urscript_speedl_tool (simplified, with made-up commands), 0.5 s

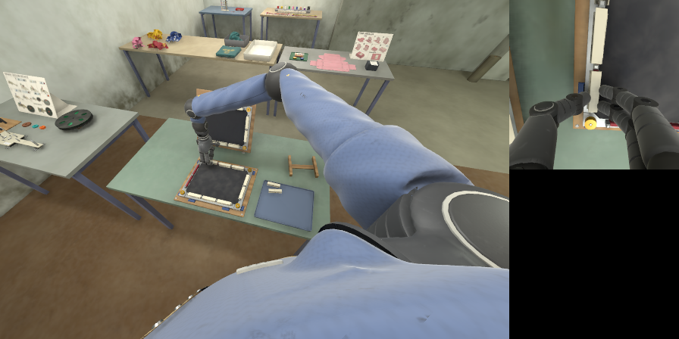R -280 812 690, -1 100 -3, -22 -4 -97, 12, tips 0 -17 177, 15 17 177, -15 16 178. Base. Camera 872, 0 80 60, 100 0 0

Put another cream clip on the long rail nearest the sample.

speedl(in_tool([0.000, -0.001, 0.011, -0.01, 0.00, 0.00]), a=5)
rq_move(229)
set_thumb([0.000, -0.028, 0.010])
set_index([0.000, 0.021, 0.007])
set_middle([0.000, 0.024, 0.008])
set_base([0.000, 0.000, 0.000])
